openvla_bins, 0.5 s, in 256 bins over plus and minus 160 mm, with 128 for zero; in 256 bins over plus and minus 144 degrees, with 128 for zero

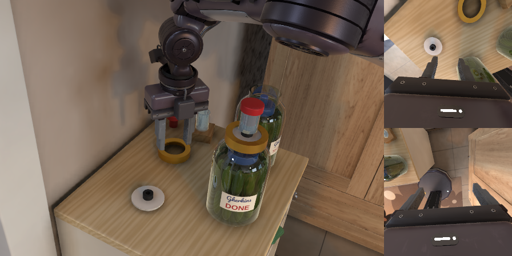R 350 -325 987, -8 81 59, 52 -47 71, 110. L -35 24 780, -8 82 57, 91 -18 38, 46. Base. Camera 609, 8 -82 -57

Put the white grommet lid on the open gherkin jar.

128 128 128 128 128 128 255 91 186 142 128 130 129 106 128 128 128
